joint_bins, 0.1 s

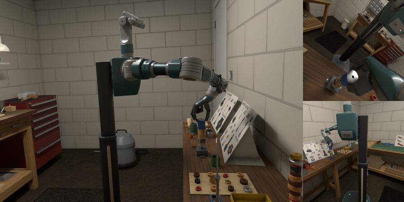R joints 90 53 -106 96 120 -92 -122, 420 -212 206, 1 1 -100, -94 33 0, 36, tips 15 20 124, 24 71 126, 6 72 125, -10 40 59, -21 40 53. Torso joints 798. Base. Camera -111 -1448 515, 20 97 -14, 98 -21 -5

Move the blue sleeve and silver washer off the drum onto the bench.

131 127 131 128 130 124 133 57 128 128 128 128 128 128 128 128 128 128 128 128 128 128 128 128 128 128 128
